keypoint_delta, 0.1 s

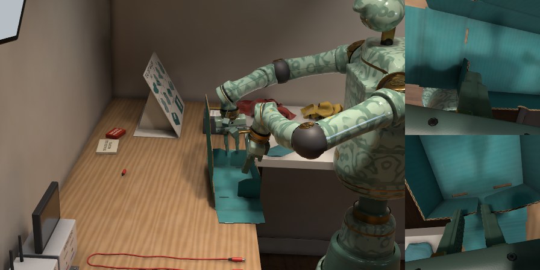R 142 794 1860, 13 99 1, -99 13 -3, 25. L 172 768 1626, -23 96 15, 0 -15 99, 0. Base. Camera 874, 2 37 93, 100 -4 0

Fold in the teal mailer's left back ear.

R499508501505500500497501499 L505510470450480502449481493 B500500500
